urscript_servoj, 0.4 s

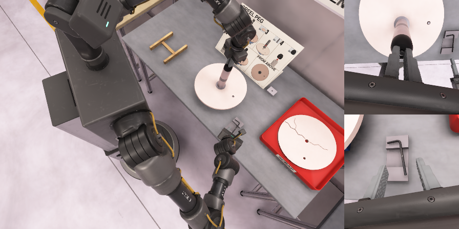R joints 16 54 -47 112 -23 -35 64, 498 -281 83, 62 31 -72, 45 -89 0, 50. L joints 117 -13 -143 76 -35 38 -174, 580 4 287, 0 0 -100, 1 -100 0, 9. Torso joints 917. Base. Camera 124 -399 1086, 11 33 -94, 91 -41 -3
servoj([0.2840, 0.9379, -0.8134, 1.9511, -0.4026, -0.6160, 1.1178]) # right
rq_move(138) # right
servoj([2.0453, -0.2311, -2.4991, 1.3279, -0.6084, 0.6684, -3.0320]) # left
rq_move(234) # left
set_torso([0.917])
set_base([0.000, 0.000, 0.0000])

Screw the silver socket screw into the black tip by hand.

servoj([0.2844, 0.9375, -0.8134, 1.9496, -0.4025, -0.6145, 1.1178]) # right
servoj([2.0473, -0.2280, -2.4983, 1.3365, -0.6018, 0.6569, -3.0296]) # left
rq_move(186) # left
set_base([0.000, 0.000, 0.0001])
